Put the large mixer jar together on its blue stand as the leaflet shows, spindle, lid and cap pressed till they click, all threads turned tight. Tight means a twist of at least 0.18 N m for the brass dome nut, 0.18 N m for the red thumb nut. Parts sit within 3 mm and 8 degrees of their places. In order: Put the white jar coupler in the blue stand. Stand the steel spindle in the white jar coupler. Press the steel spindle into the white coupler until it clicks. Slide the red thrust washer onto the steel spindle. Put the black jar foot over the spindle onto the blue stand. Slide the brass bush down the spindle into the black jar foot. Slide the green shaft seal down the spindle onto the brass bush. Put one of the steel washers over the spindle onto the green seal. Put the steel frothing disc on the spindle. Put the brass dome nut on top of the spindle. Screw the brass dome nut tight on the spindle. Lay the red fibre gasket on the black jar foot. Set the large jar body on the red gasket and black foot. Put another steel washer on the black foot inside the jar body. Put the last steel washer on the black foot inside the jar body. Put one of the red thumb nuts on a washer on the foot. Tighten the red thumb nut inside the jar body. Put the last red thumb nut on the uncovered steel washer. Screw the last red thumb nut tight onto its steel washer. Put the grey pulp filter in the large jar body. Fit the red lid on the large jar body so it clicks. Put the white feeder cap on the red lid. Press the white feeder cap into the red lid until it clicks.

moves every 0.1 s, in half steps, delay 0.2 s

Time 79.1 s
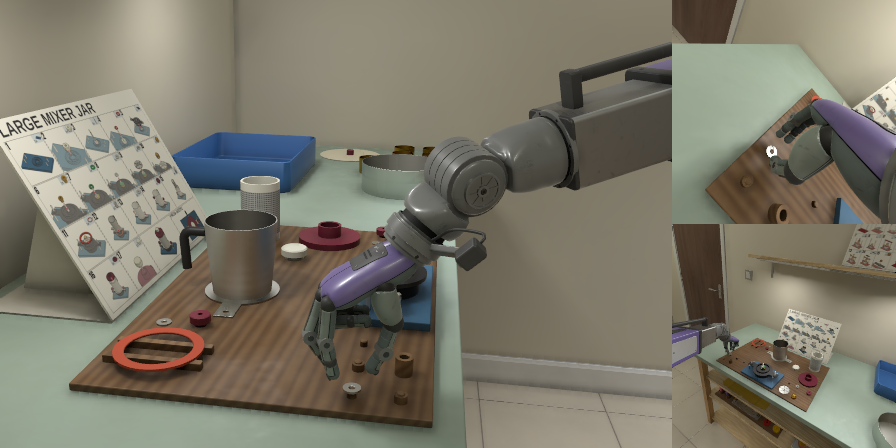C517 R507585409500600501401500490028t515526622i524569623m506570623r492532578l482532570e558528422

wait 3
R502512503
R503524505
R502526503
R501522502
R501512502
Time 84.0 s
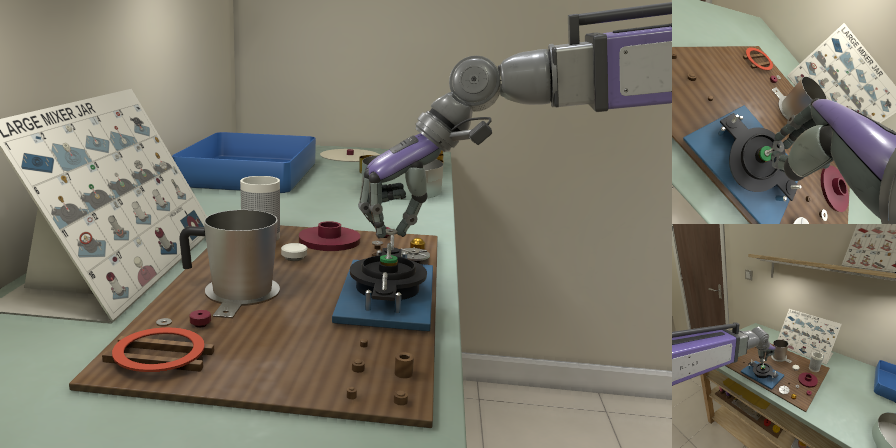C517 R522568478500600500401500490013t516533621i523563623m506559622r492530574l483532566e574514478

hold
Rt500503500i500498500m500501501
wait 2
Rm500499499
R502502503498500501500
R503510505498500504500
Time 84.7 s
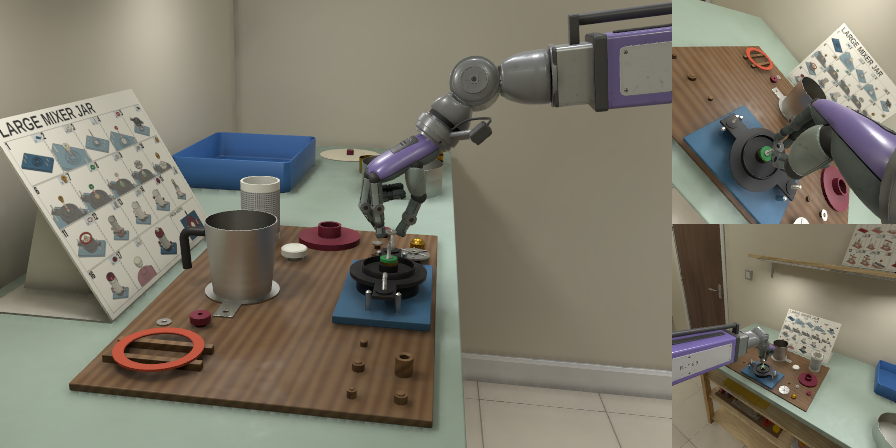C517 R522568477500600500401500490014t515533622i524564623m506561623r492530574l483532566e574514478

R503512505496500505500
R502506503
R501504502
R500510500
R500516500
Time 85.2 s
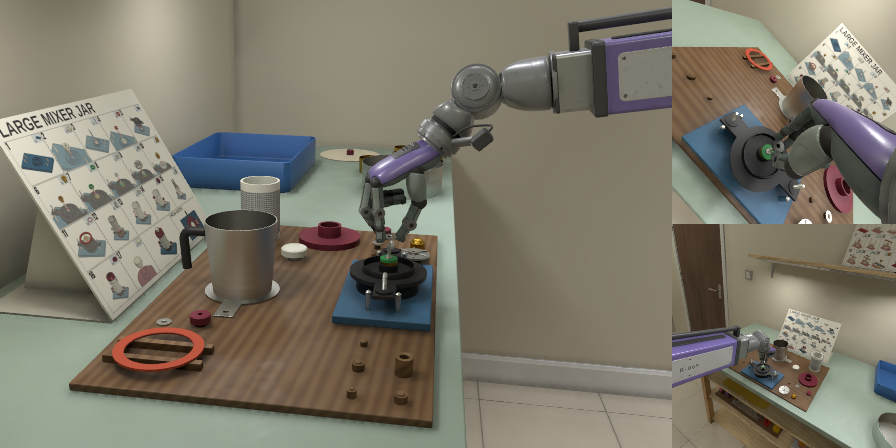C517 R522570478497600498401497490013t515533622i524563623m506560622r492530574l483532566e575517480

R503520501
R503520501
R501518502
R500512500
hold
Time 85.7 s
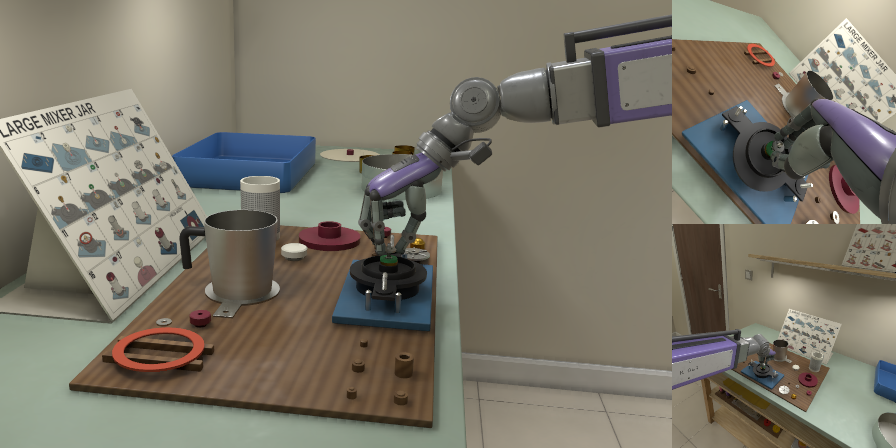C517 R522575478497600498401497490013t515533622i524563623m506560622r492530574l483532566e575520480

R503500501
hold
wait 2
Rt500501500i500499500
R500500500500498500500t500499500i499500500r500500499l500500499
Ri500501500m500501500r500500499l499500500
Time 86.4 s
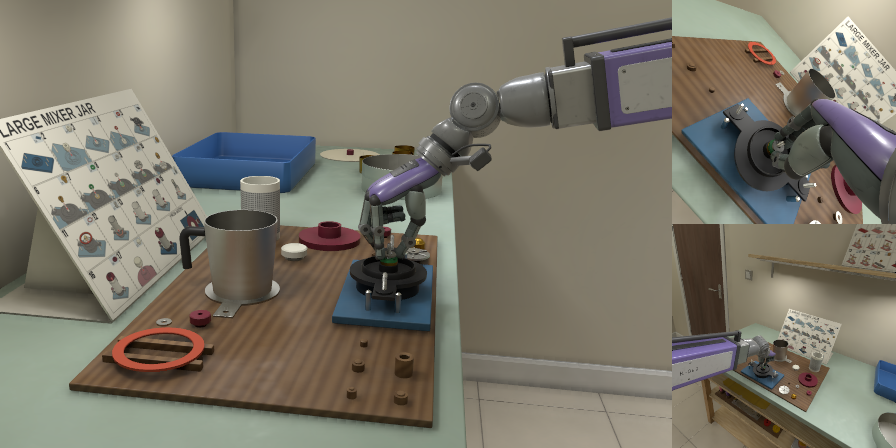C517 R523577478497600498401497490013t515533622i524563623m506560622r492530574l483532566e575522480

R501498502t500499500r500500501l500500501
Rt500499500i500502500m500502500r500500501l501500501
Ri500502500m500502500l501500500
Rt500495500i500505500m500506500r500500501l500500501
Ri500503500m500506501r500500502l500501502
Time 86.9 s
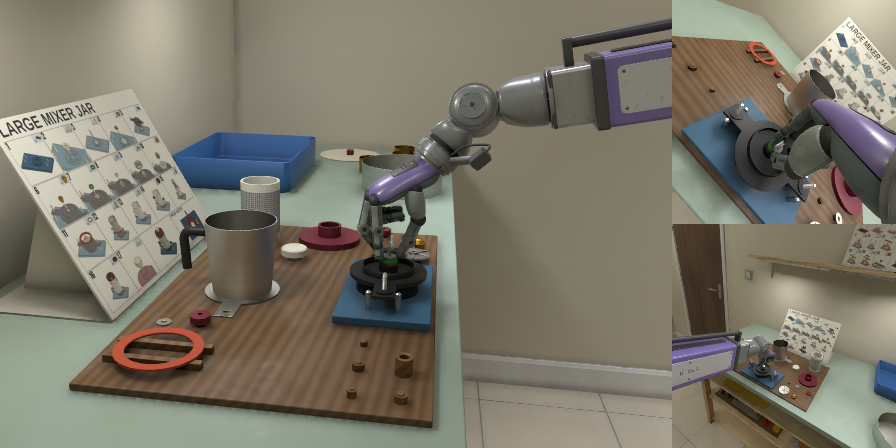C517 R522577478497600498401497489016t515532622i524565623m506561622r492530574l482531566e575522480

Rr500501503l500501503
Rl500501503
R502496499m500501500
R502482499l500500502
R501464502m500501500
R503440505t500496500i500503500m500504500
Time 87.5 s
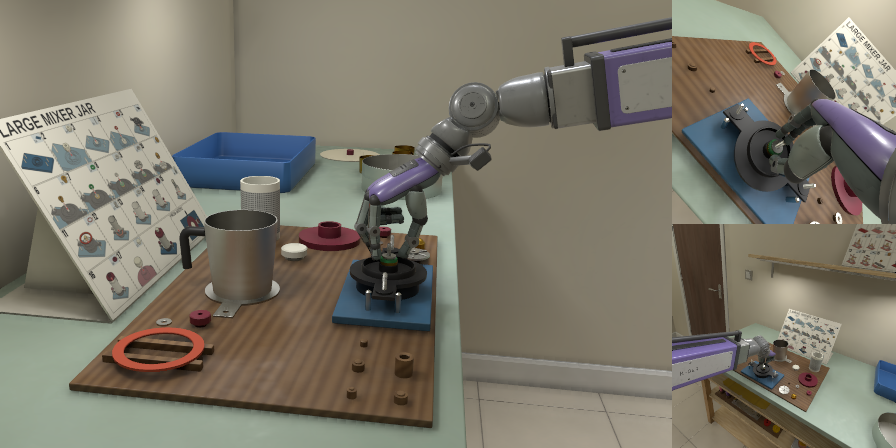C517 R522576478498600498401497489026t515527622i524568623m506567623r492531577l482532569e575522480

R506428515t500493500i500507500m500508500r499500500
R518450547t500490500i500510500m500510500
R530482580502500499500t500489500i500511500m500511500
R534512594501502497500t500488500i500511500m500511500
R536532597t500489500i500511500m500511500
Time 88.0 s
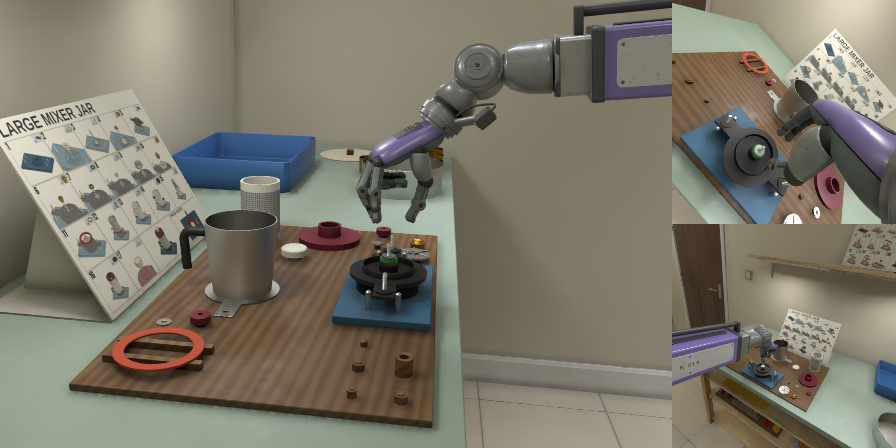C517 R524563483497600498401497489039t515521622i524575623m506575623r491532578l482532570e577511483

R536540597502500499500
R535544591503500498500
R530556580
R523564563
R515560538502502499500
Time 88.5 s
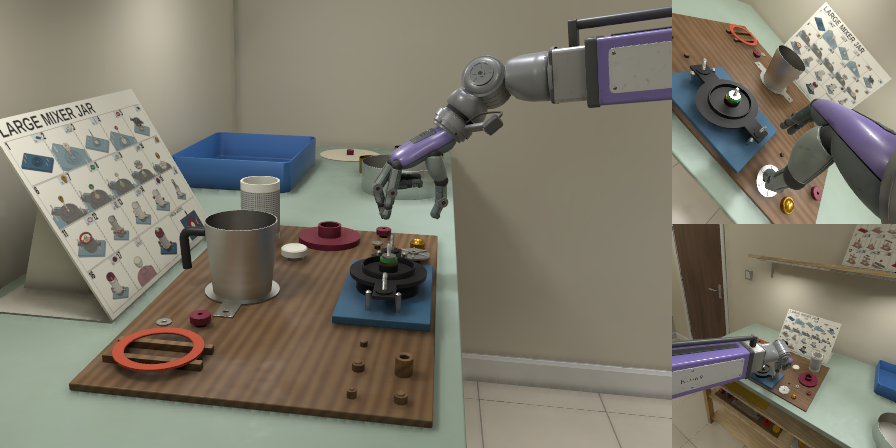C517 R534571508499600499401499489067t515507622i524589623m506589623r491531578l482532570e583517504

R508544514
R504522502
R500506500
hold
hold
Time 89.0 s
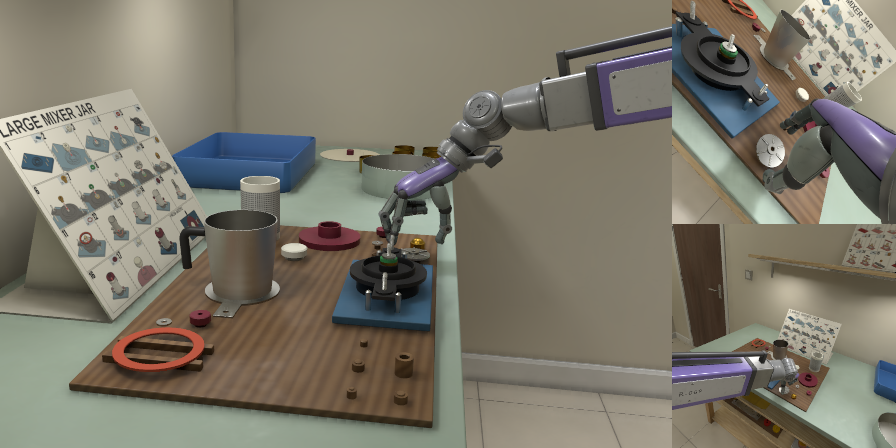C517 R537585517500600500400499490067t515507622i524589623m506589623r491531578l482532570e585528511

hold
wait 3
R500512500
R500524500t500503500m500498500
R500528500t500506500i500497500m500495500
R500524500
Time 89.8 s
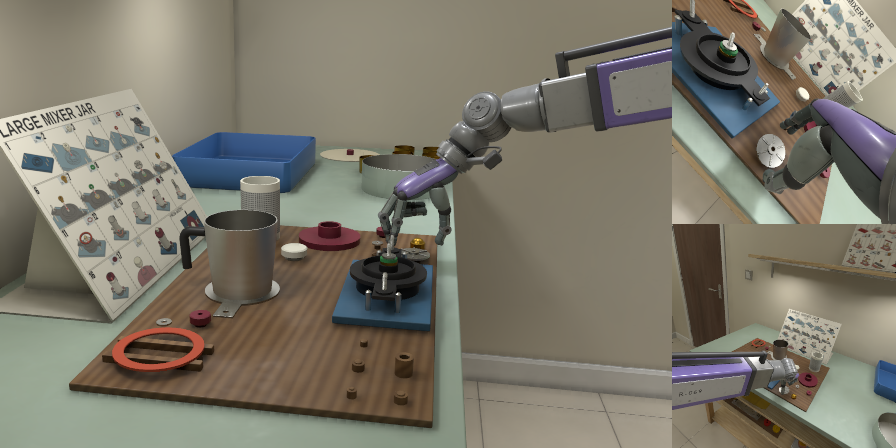C517 R537585517500600500400500490067t515507622i524589623m506589623r491531578l482532570e585529511

R500514500t500503500i500496500m500495500
Ri500495500m500495500
Ri500495500m500495500
Rt500501500i500495500m500495500
Rt500503500i500495500m500494500
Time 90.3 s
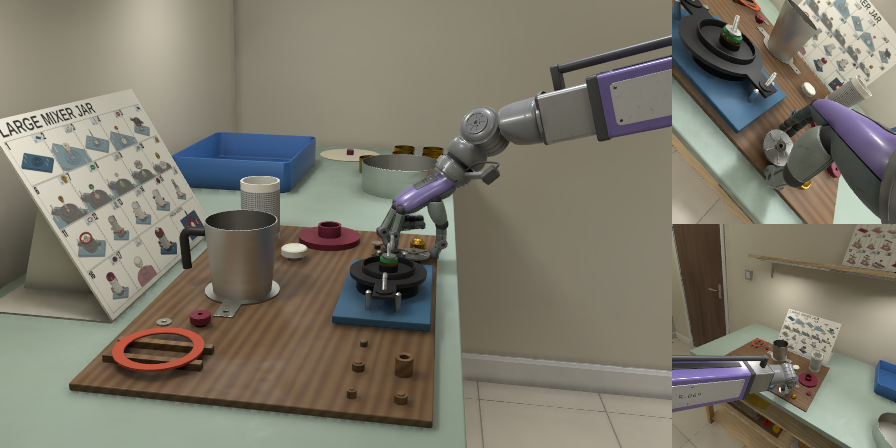C517 R537591517500600500400500490057t515512622i524585623m506583623r491531578l482532570e584533511

Rt500503500i500495500m500494500
Rt500504500i501500500m500500499
Rt500501500i500501500
Rt500503499i500498500m500496499
Rt501507499i499494500m500492499r500499496l501500498
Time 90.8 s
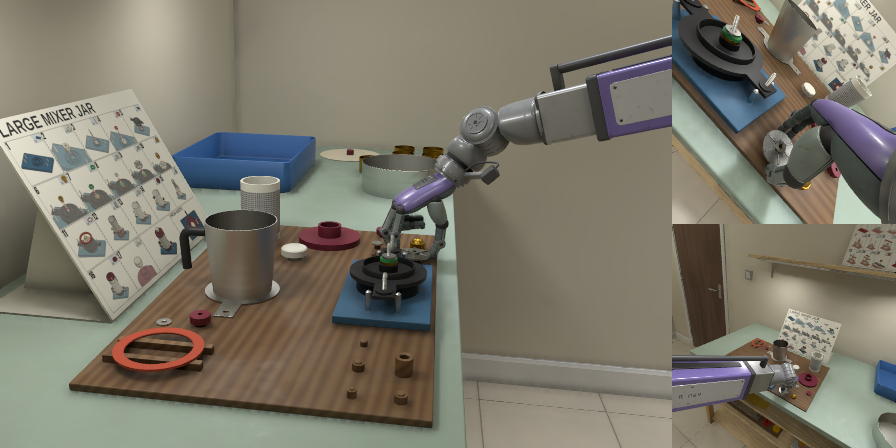C517 R536591517500600500400500490049t515514622i524579623m506578624r491531578l482532570e584533511

R502496499t501511498i499492500m500491499l502499496
R502478499r500499496
R501456497t501511498m500492498r500499496l502500496
R496430486t501512498r500499496l502500496
R490412471r500499496l501500496
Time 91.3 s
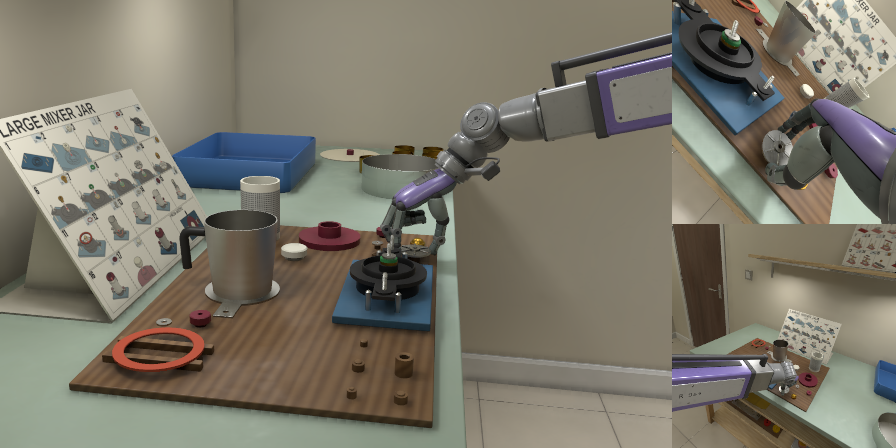C517 R537588517500600500400500490047t515515622i524578623m506576623r491531575l483531566e584532511

R482416446r500499496l501499496
R473434423m500494499r500499496l500500496
R468458405r500499496
R464478396r500499496l500500497
R463494397r500500496
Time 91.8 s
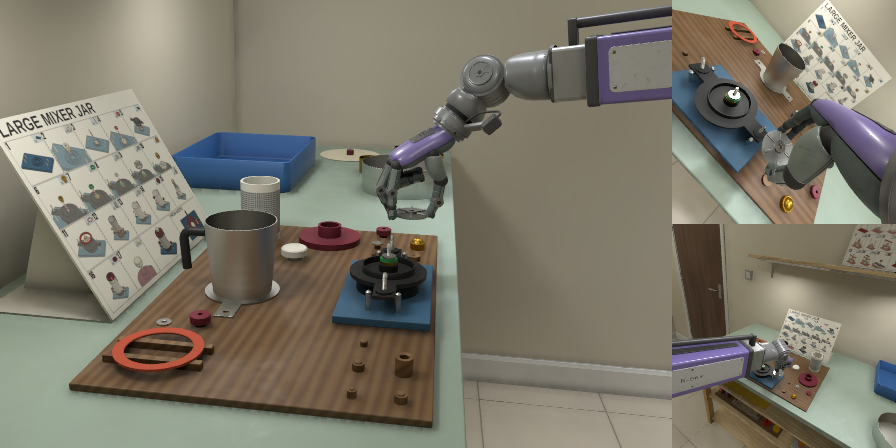C517 R532568503500600500400500490047t515515622i524578623m506576623r491529569l483531559e582515501

R465502405
R475508429
R487512454r500500497
R495508480
R500502496
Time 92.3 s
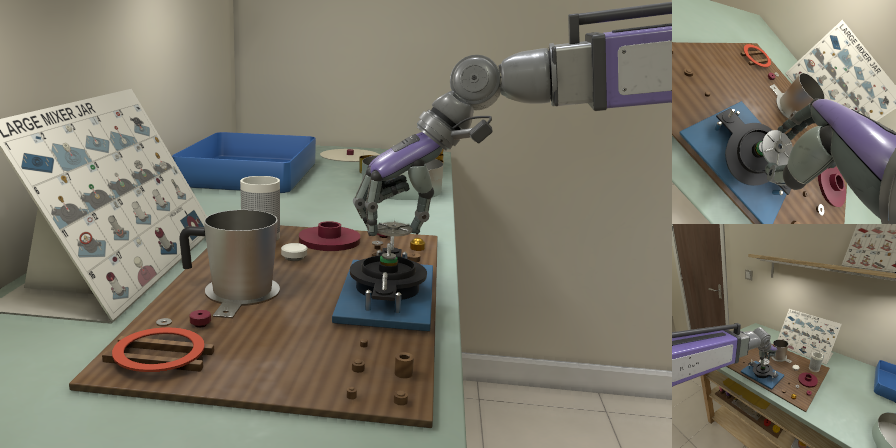C517 R523568479500600501400500490047t515515622i524578623m506576623r492529566l483531557e575514480

hold
hold
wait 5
R499502503
R496506505498500501500
hold
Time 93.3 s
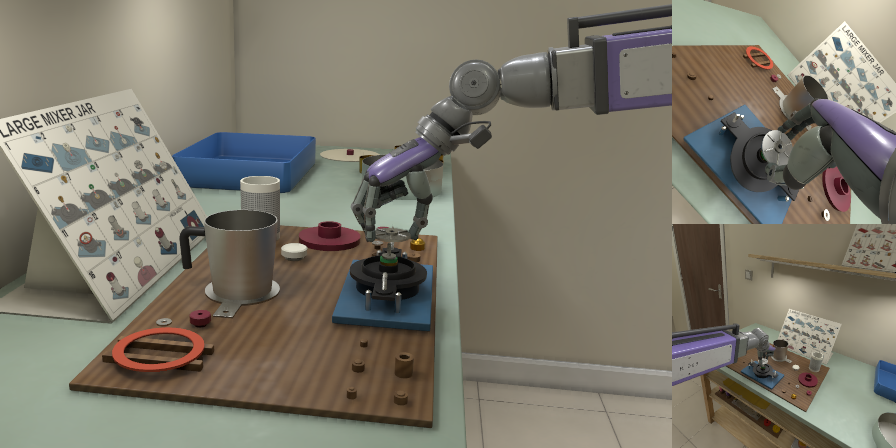C517 R522569477500600500400500490047t515515622i524578623m506576623r492528564l483531556e574515478

R499502503
R501506502
R501514502
R501518502
R503518501
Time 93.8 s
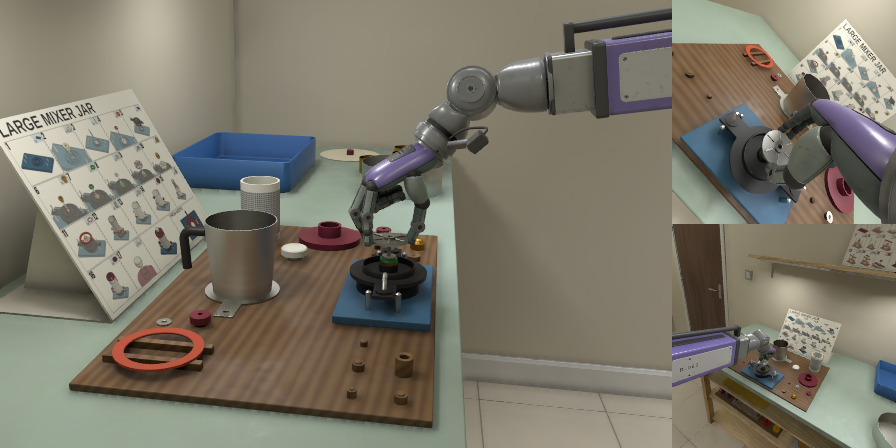C517 R522572478499600499400499490047t515515622i524578623m506576623r492528564l483531556e573517479

R503518501
R501516502
R501510502
hold
hold
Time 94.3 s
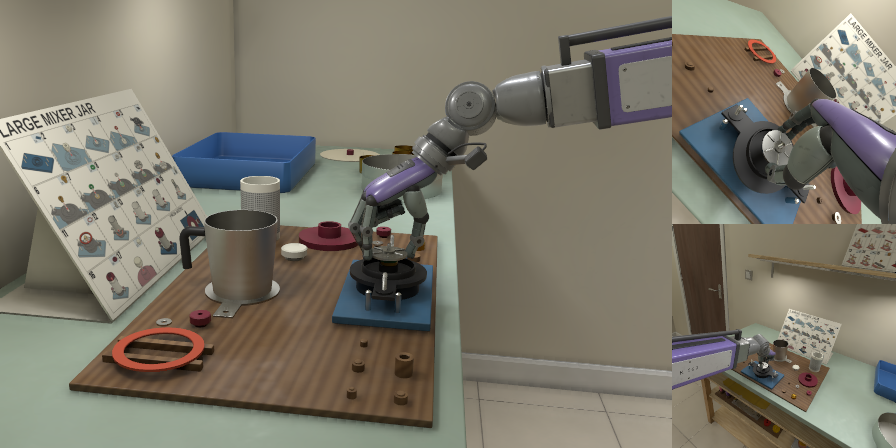C517 R522577478499600499400499490047t515515622i524578623m506576623r492528564l483531556e573521479

hold
Rt500512498
hold
R502500499
hold
hold
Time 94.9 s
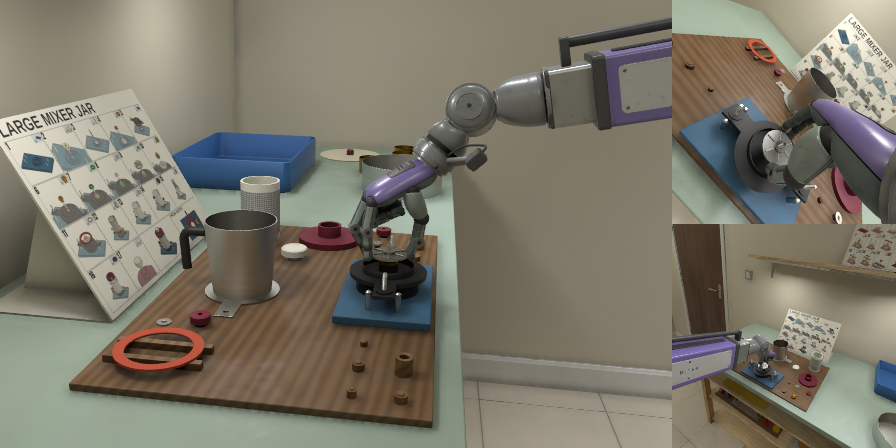C517 R522577478499600499400499490047t515515622i524578623m506576623r492528564l483531556e573522479

hold
R501500502500498500500t500506499i500497499m500497499r500500499
Rt501500500i499500500m500499500r500500501
Rt500499500i500501500m500501500r499500500
Rr500500499
Rt500499500i500501500m500501500r500500499
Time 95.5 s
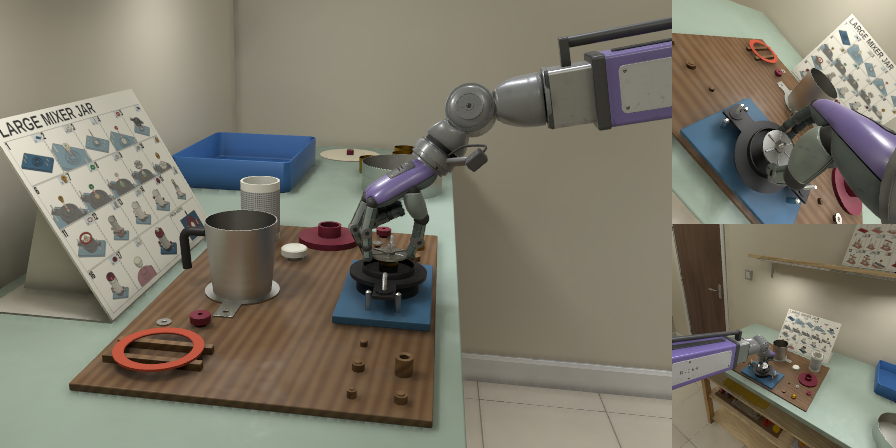C517 R522577478499600499401499489048t514515622i524578623m506577623r492528565l483531556e573522479

Rt500499500i500501500m500501500
Rt500495500i500505500m500505500r500500501
Rt500494500i500507500m500508500r500501506l500500502
Rt500496500l500501508
R502496499t500499500i500502500l500500506
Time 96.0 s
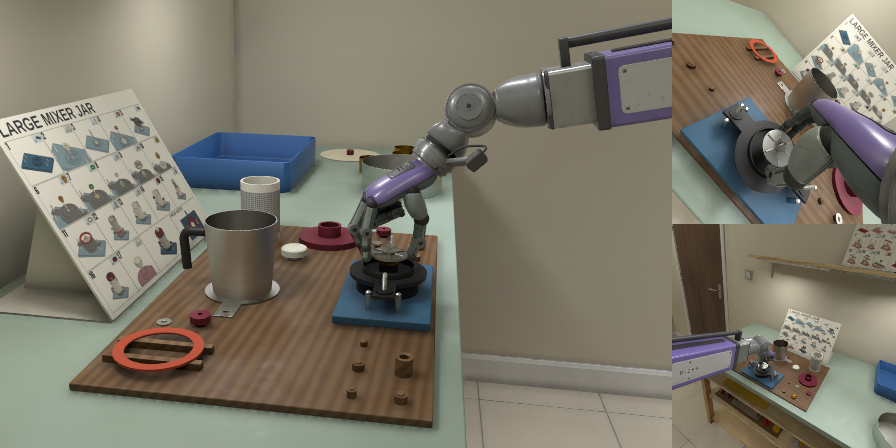C517 R522577478499600499401499489053t515512622i524581623m506579623r492528565l483530557e573522479

R502480499t500501500m500501500r499502507l500501509
R503466505t500502500i500500499m500498500r499502507l499502509
R512462532500498500500t500505500i500497500m500494500
R522466561500496500500t501508500i500494500m500491500l500501504
R530478587500496500500t500510500i500493500m500495500
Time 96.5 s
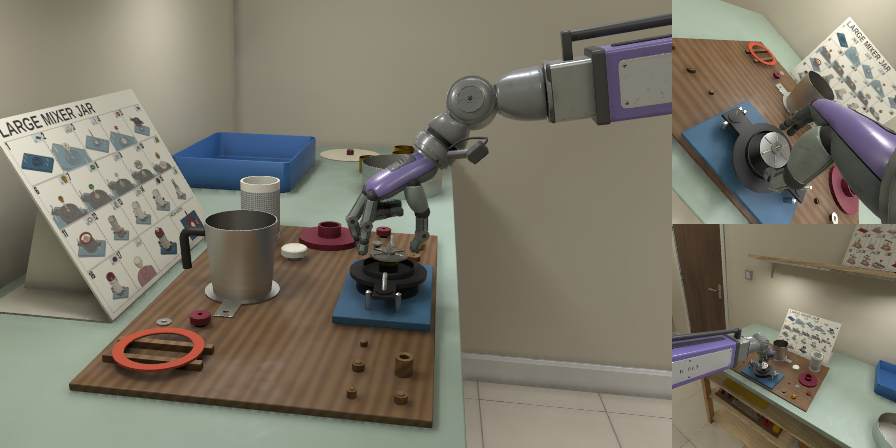C517 R522575478499600499401499489062t515509622i524586623m506586623r491530574l483531565e574519479

R536494602500496500500t500508500i500496500m500494500
R539506610500496500500i500496500
R538514608502496499500t500498500i500495500
R537518606502496499500t500498500
R538524605502496499500t500500499
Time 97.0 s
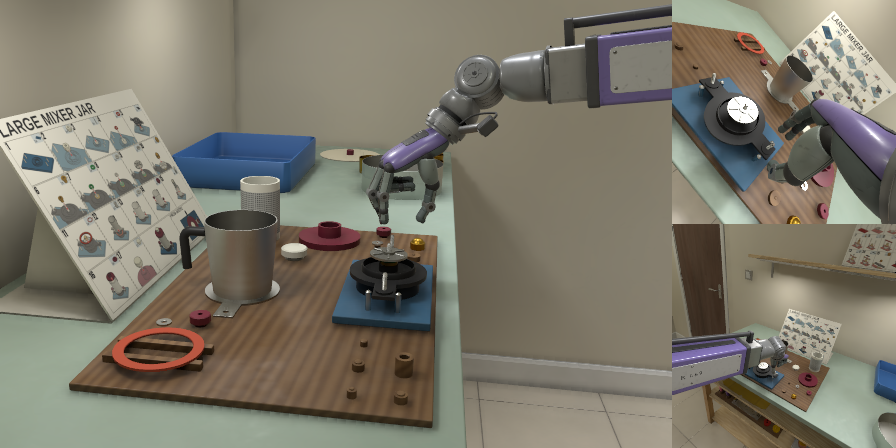C517 R530570501499600499401499486042t515520622i524579623m506576623r491531579l482532570e580516499

R537534599502496499500t500500499i500498500m500499500
R531544584502496499500t501505499i500496500m500497499r500499498l501500499
R519546556t500500501i501500500m500500499r500500499l500500501
R509540527t500501501i500501500m500501500
R505522509
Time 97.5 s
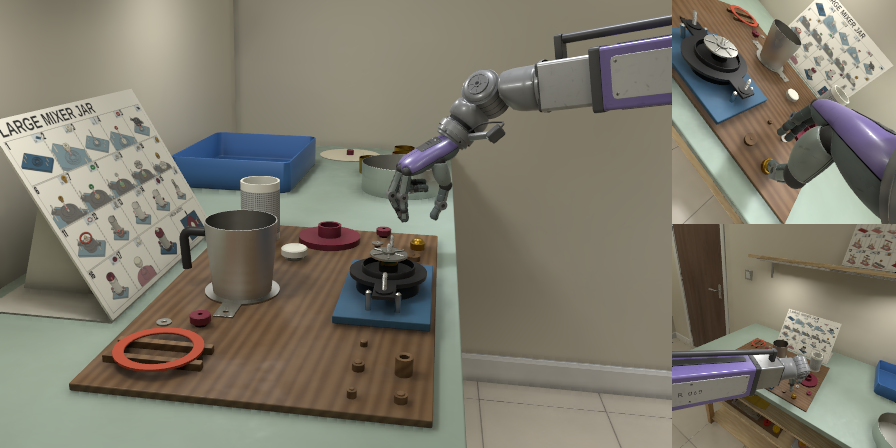C517 R539578528499600499402499482039t515520621i524573623m506574623r491531578l482532570e586523522

R503506501
Rl501501500
R500498500
hold
hold
hold
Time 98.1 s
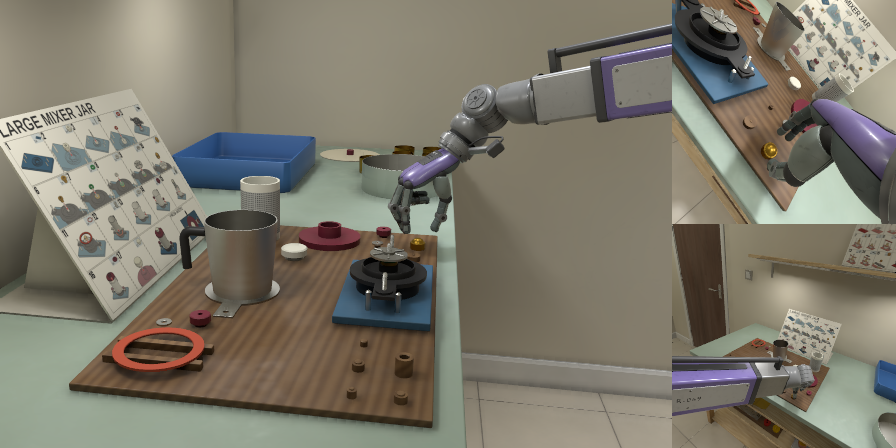C517 R540584532500600500402500481039t515520622i524574623m506575623r491532578l482532570e586528525

hold
R500514500
R499530498t500502500i500498500m500498500
R499534498t500506500i500495500m500495500
R500528500i500495500m500495500
R502516499t500505500i500495500m500495500
Rt500505500i500495500m500495500
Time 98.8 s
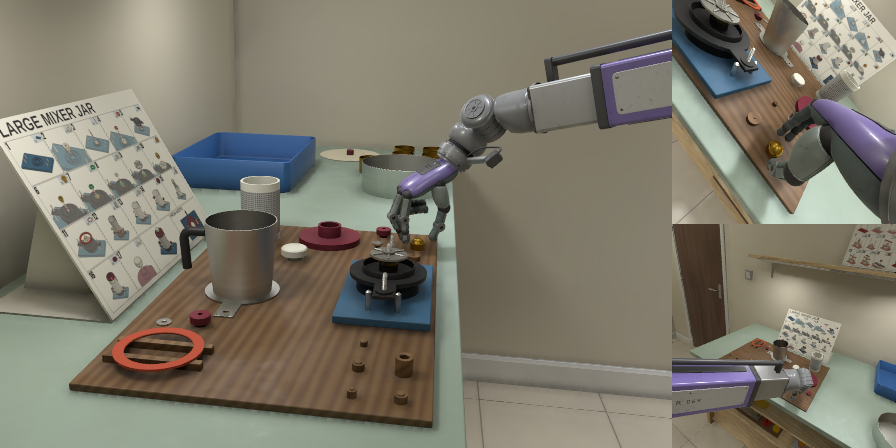C517 R540589532500600500402500482035t515522622i524572623m506573623r491532578l482532570e586532525

Rt500505500i500495500m500495500
Rt500505500i500494500m500495500
Rt500503500i500497500m500495500
Rt500502499m500499500
Rt501508497i499496499m500497498r500499498
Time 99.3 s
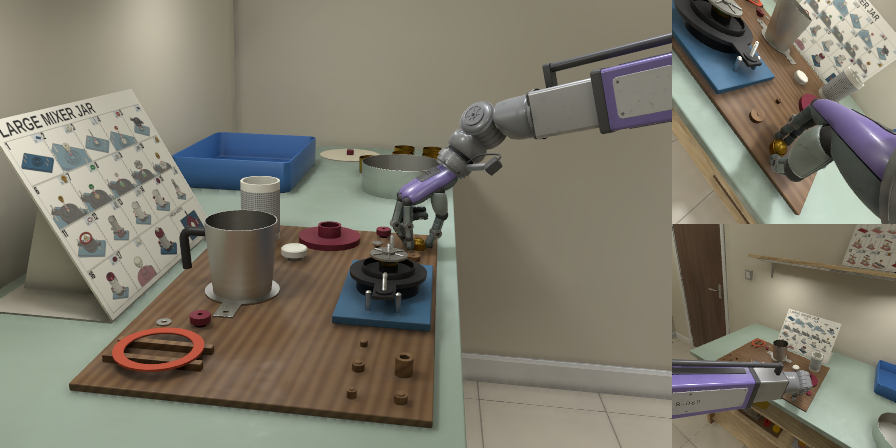C517 R540591532500600500402500481022t515528623i524565623m506565623r491532578l482532570e586534525

Rt501514495i499493498m500495497r500499496l501499497
Rt502518494i499491498m500493497l502499496
Rr500499496
R500496500t502516495r500499496l502500496
R498480492500496500500r500499496l501499496
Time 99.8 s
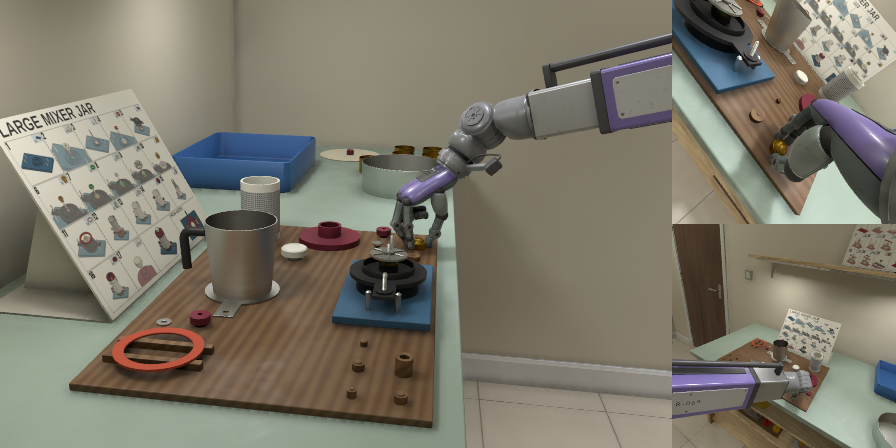C517 R540591532500600500402500481019t515530622i524564623m506564623r491531576l482532567e586534525

R495462480500488500500m500493497r500499496l501499496
R486448453500474500500r500499496l501499496
R477442425500460500500t502515495r500499496l501500497
R471442406500452500500r500499496l500500497
R468446401498448501500r500499496
